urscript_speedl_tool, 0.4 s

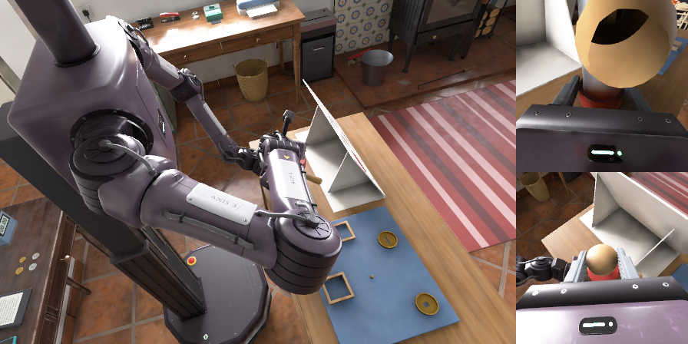R 27 674 650, 30 67 68, 92 0 -40, 46. L 22 893 650, 81 24 -54, -56 0 -83, 70. Base. Camera 1703, -10 77 63, 99 13 0

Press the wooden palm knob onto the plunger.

speedl(in_tool([-0.022, 0.000, 0.020, 0.00, 0.00, 0.00]), a=5) # right
rq_move(172) # right
speedl(in_tool([0.000, 0.000, 0.000, 0.00, 0.00, 0.00]), a=5) # left
rq_move(116) # left
set_base([0.000, 0.000, 0.000])
